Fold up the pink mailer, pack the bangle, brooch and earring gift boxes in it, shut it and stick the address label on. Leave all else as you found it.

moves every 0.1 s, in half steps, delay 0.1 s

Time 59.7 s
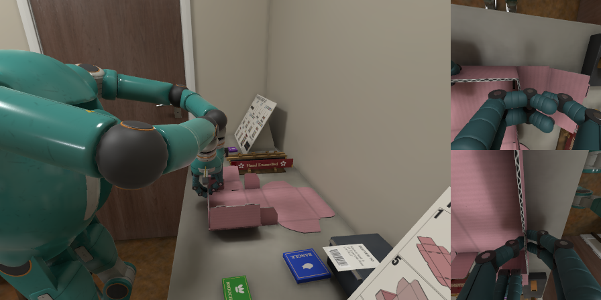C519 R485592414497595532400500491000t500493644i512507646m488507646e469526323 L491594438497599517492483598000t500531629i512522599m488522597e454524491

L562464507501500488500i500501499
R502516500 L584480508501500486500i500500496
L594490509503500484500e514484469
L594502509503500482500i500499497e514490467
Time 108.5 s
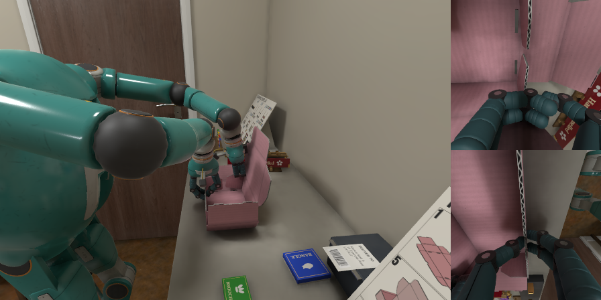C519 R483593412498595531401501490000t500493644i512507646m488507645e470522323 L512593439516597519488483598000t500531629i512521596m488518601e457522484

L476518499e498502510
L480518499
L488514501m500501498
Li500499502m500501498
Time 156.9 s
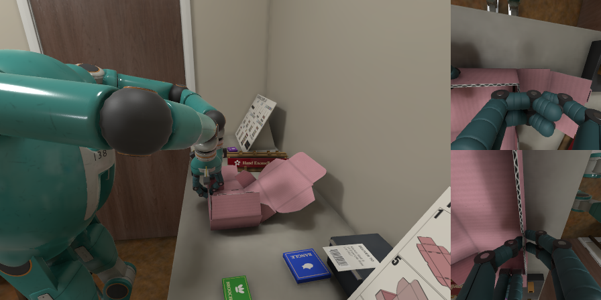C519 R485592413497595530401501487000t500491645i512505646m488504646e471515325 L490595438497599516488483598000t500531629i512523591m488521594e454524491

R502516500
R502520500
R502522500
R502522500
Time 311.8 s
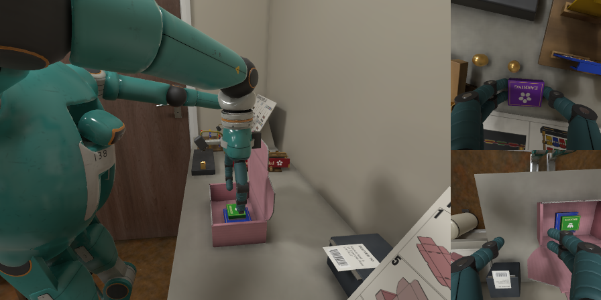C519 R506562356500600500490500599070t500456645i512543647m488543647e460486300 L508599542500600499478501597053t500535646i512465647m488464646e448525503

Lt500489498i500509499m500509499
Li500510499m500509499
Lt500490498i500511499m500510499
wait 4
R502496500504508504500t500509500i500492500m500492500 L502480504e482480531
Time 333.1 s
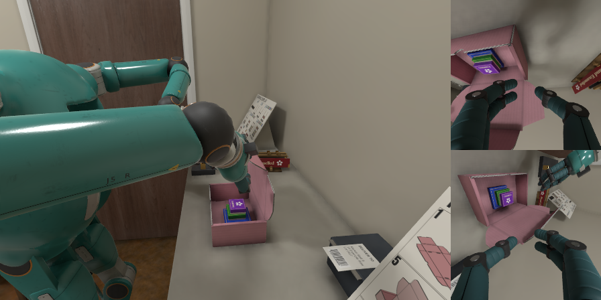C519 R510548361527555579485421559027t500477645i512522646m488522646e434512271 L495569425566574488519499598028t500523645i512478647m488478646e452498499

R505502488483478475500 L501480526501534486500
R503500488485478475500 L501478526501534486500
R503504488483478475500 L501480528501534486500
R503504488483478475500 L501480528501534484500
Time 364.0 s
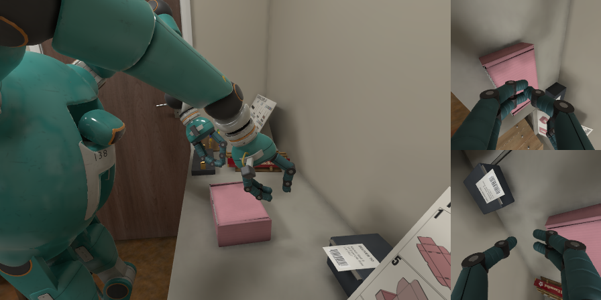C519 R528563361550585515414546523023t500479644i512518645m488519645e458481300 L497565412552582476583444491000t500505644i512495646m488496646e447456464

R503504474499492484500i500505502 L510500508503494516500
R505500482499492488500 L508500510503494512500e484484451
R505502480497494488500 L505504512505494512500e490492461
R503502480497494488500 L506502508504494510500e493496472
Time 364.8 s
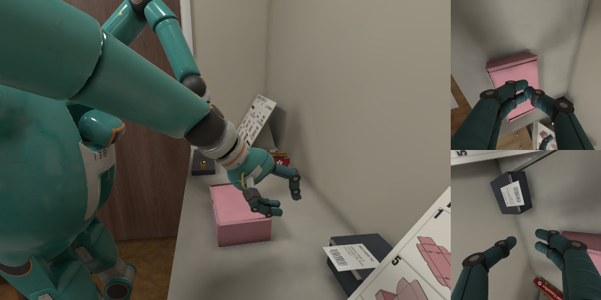C519 R530564351566573519425565512030t500476645i512523647m488522646e451485288 L501564415538591484592461498000t500505644i512495646m488496646e443450450

R505500478499494486500 L506500506501496512500e521526555
R506502468497490480500 L512502511503492518500
R508504456495486474500 L517504517505488524500
R510510448497484470500 L519504517507488528500
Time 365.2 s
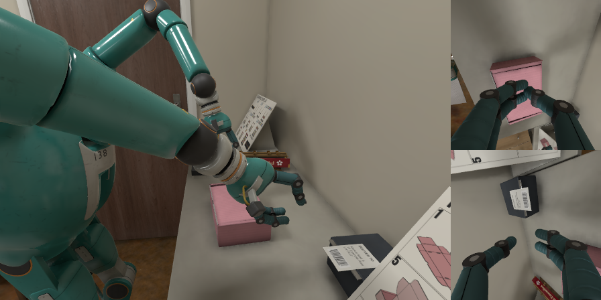C519 R531564345574564523434575505030t500476645i512523647m488522646e447489283 L502565418527596487596473502000t500505644i512495646m488496646e448457461

R513516447498482468500 L519502515507488530500
R516540457495486472500 L517502515505486530500
R521566471497490480500 L517504515505486528500e526556507
R519570487499494488500 L515504515505490522500e524550503
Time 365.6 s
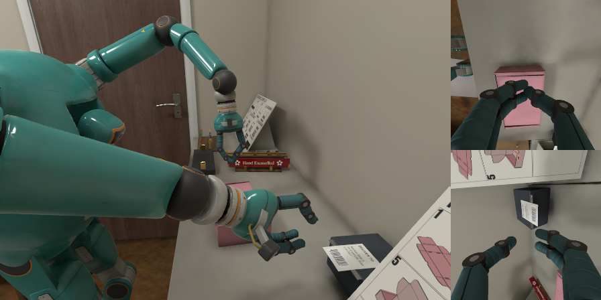C519 R534570335582548530450587497030t500476645i512523647m488522646e440500275 L506566421506600493599495511000t500505644i512495646m488496646e454468467

R514554495 L512504511505494516500e516538499
R508530500 L506500504502496510500
hold
hold
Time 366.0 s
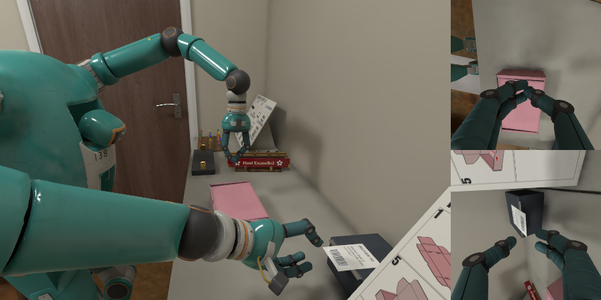C519 R537580334583545531453588496030t500476645i512523647m488522646e441512275 L508566423495600495599506515000t500505644i512495646m488496646e458476468

R498502500
R500502500
R508504500500498500500
R516508501
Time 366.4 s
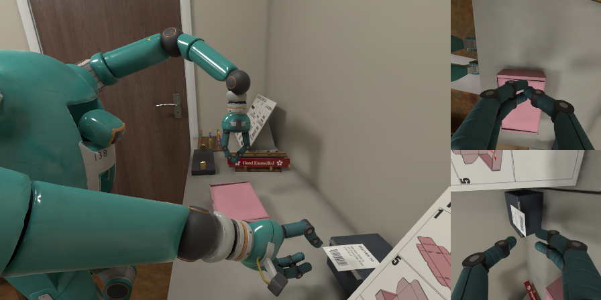C519 R537580334583546531453588496030t500476645i512523647m488522646e441512276 L508566423495600495599506515000t500505644i512495646m488496646e458477468

R524514501500496500500
R532516502500496500500
R536516504
R540510504500498500500
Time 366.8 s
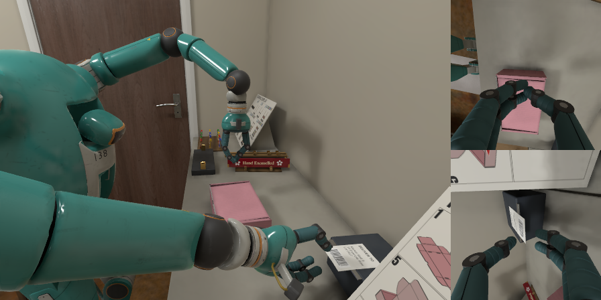C519 R543584335582546534453588494030t500476645i512523647m488522646e443515278 L508566423495600495599506515000t500505644i512495646m488496646e458477468

R534504504
R524502503
R512502501
hold
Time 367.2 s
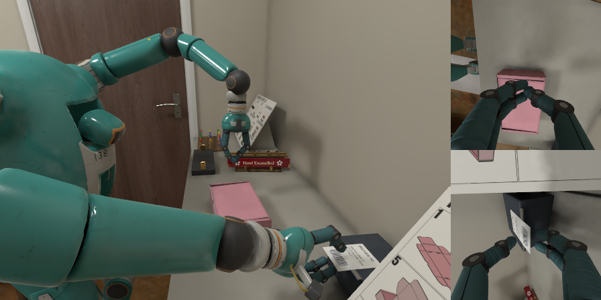C519 R549585335582546534453588494030t500476645i512523647m488522646e447518282 L508566423495600495599506515000t500505644i512495646m488496646e458476468

hold
Rt500502500i500497500m500498500
Rt500505500i500494500m500496500
hold
Rt500505500i500494500m500496500
Rt500505500i500494500m500496500
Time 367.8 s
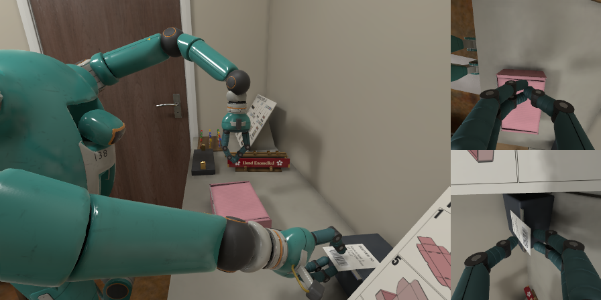C519 R549585335582546534453588494023t500480645i512519647m488520646e447518282 L508566423495600495599506515000t500505644i512495646m488496646e458477468

Rt500505500i500494500m500496500
Rt500505500i500494500m500496500
Rt500505500i500494500m500496500
Rt500505500i500494500m500496500
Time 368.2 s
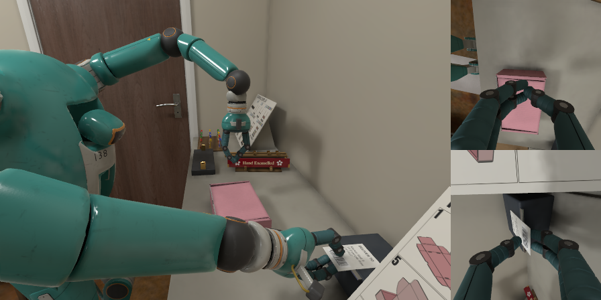C519 R549585335582546534453588494012t500485645i512513647m488515646e447518282 L508566423495600495599506515000t500505644i512495646m488496646e458477468

Rt500505500i500494499m500496500
Rt500505500i500495499m500496500
Rt500505500i500496500m500496500
Rm500496500
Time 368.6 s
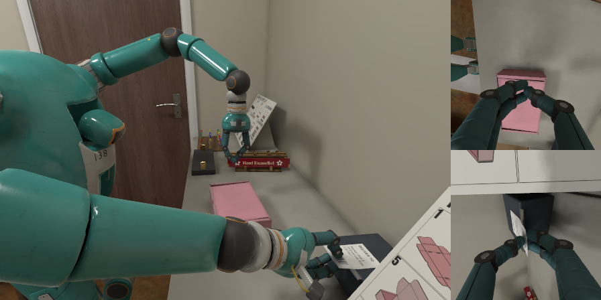C519 R549585335582546534453588494001t500491645i512506647m488511646e447518282 L508566423495600495599506515000t500505644i512495646m488496646e458477468

Rt500499500i500499500m500495500
Ri500500499m500498500
Rt500511495i500492496m500494497
Rt500523488i500484492m500487493
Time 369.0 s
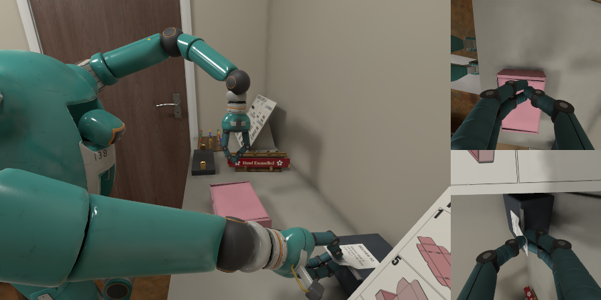C519 R549585335582546534453588494000t500491646i512506647m488508647e447518282 L508566423495600495599506515000t500505644i512495646m488496646e458477468

Rt500531480i500477487m500480488
Rt500529481
Rm500480489
Rt500527482
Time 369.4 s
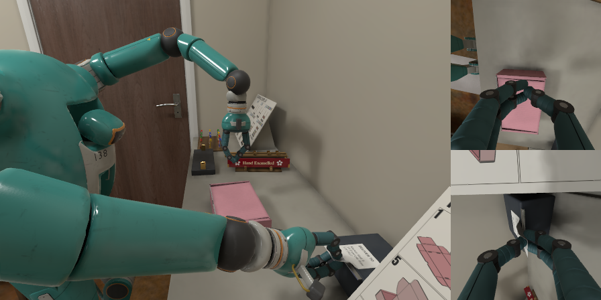C519 R550585335582545534454588494000t500495645i512504646m488507646e447518282 L508566423495600495599506515000t500505644i512495646m488496646e458477468

hold
hold
hold
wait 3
R498498502
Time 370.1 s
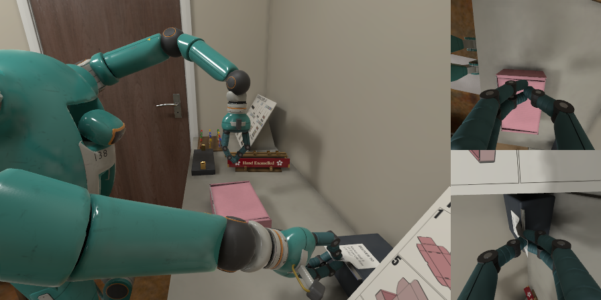C519 R550585335582545534454588494000t500495645i512504646m488507646e447519282 L508566423495600495599506515000t500505644i512495646m488496646e458477468

R498496502
R498492502
R496486500
R496482500t500526484i500479488m500481490
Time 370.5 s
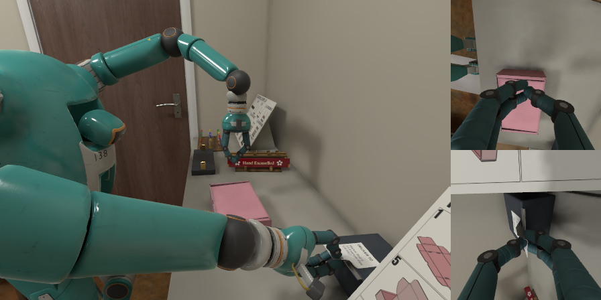C519 R549584335582546534453588494000t500495645i512504646m488506645e448518282 L508566423495600495599506515000t500505644i512495646m488496646e458477468

R496482500t500520488i500483491m500486493
R482464501t500519490i500484492m500487494
R466438502
R451442522
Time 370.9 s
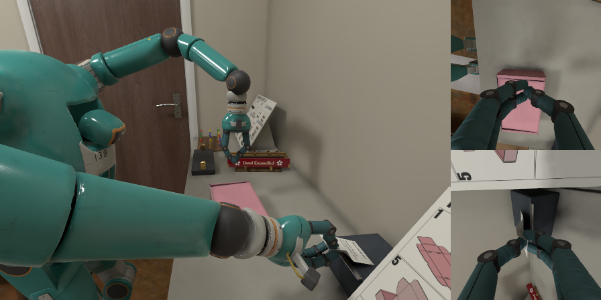C519 R546577335582546534453588494000t500495645i512504646m488506645e446513280 L508566423495600495599506515000t500505644i512495646m488496646e458477468

R442466545
R439486561500498502500t500519489i500483491
R441496569
R443502571500498502500e515494513
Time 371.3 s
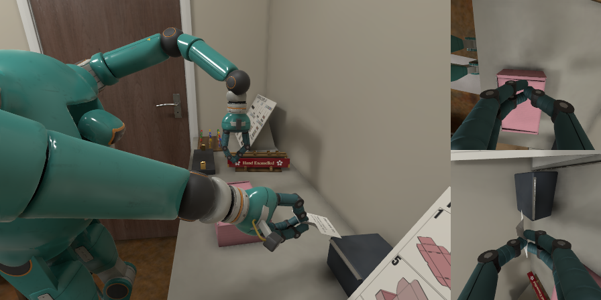C519 R534570346582546535453588494000t500495645i512504646m488506645e443504278 L508566423495600495599506515000t500505644i512495646m488496646e458477468

R443502571500498502500
R443500571500498502500
R443502571
R443502571500498502500
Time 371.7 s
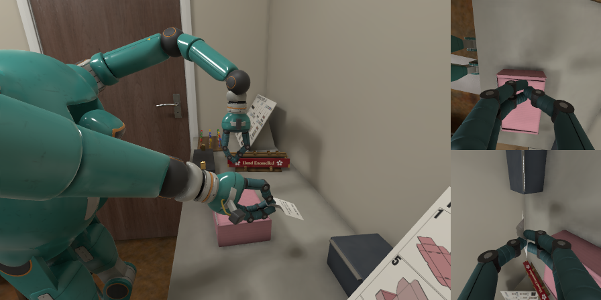C519 R521570361581547535452587493000t500495645i512504646m488506645e447503281 L508566423495600495599506515000t500505644i512495646m488496646e458477468

R443502571
R443502569500498500500
R441504571500498502500e538520546
R443502571500498502500
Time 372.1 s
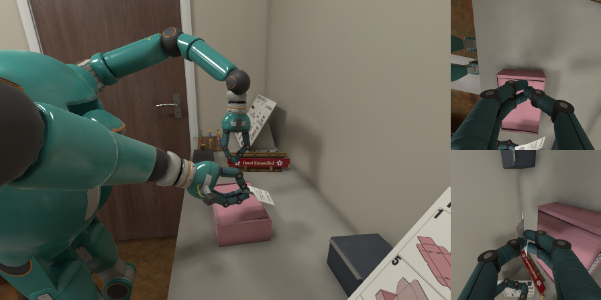C519 R508571377580548536451587493000t500495645i512504646m488506645e454508288 L508566423495600495599506515000t500505644i512495646m488496646e458476468

R443500569
R453500558
R466500540
R483502521500498502500
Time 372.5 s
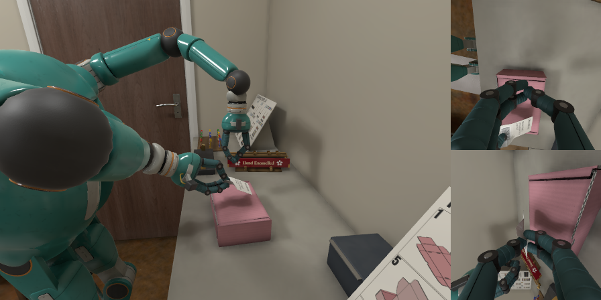C519 R497570390579548537451587492000t500495645i512504646m488506645e462513299 L508566423495600495599506515000t500505644i512495646m488496646e458477468

R494502508
R500500502500500500500
hold
hold
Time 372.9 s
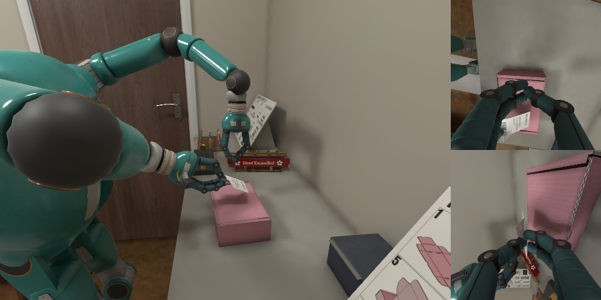C519 R495571392579549537450586492000t500495645i512504646m488506645e463514302 L508566423495600495599506515000t500505644i512495646m488496646e458476468

R502506500500500502500 L503504486
R506514500500500504500 L507506470502500500500
R508524500500500508500 L512508457
R508530500498500510500 L517510447
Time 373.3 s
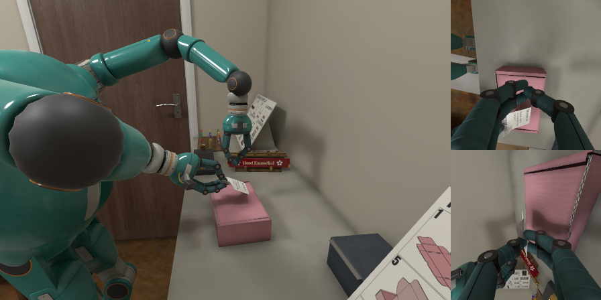C519 R496573392578550537449585492000t500495645i512504646m488506645e463515302 L509567419495600496599506515000t500505644i512495646m488496646e458478465

R508534500498500510500 L517512441500500498500e509526444
R508532500500500508500 L515514441e507526440
R504526500 L513518443
R502518500 L509528446
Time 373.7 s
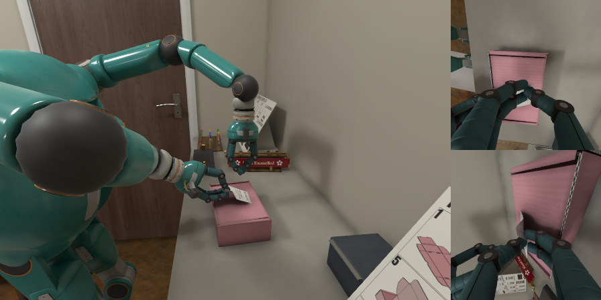C519 R498580392575556537443582491000t500495645i512504646m488506645e463517303 L512570406495600496599505515000t500505644i512495646m488496646e460484453

R502508500 L504538454
L498546462
L495552472
L497554484e499536476
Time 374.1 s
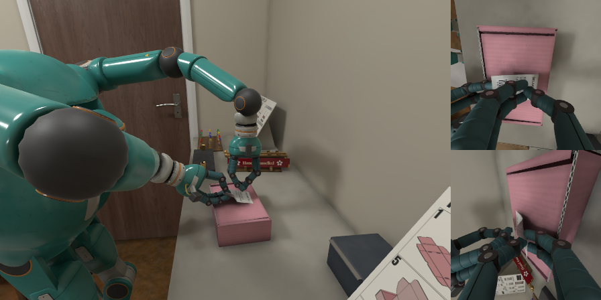C519 R498581392574556537443582491000t500495645i512504646m488506645e463518303 L513579397495600496599505515000t500505644i512495646m488496646e461493444

L498546494e499526484
L498532498
Rt500521487i500481489m500484492 L496530500t500490495i500509496m500509496
Rt500524485i500478487m500482490 Lt500480488i500517492m500517491
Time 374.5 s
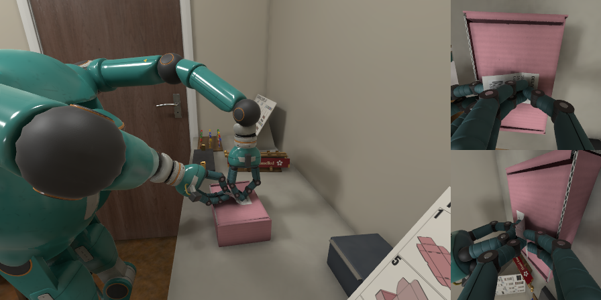C519 R498581392575556537443582491000t500495645i512504646m488507646e463518303 L513584395497600496599504516000t500504644i512495645m488496646e461498440

Rt500526483i500476486m500480489 L498530500t500475484i500522489m500521488
Li500520490
Ri500477486 L502526500500500500500t500479486
hold
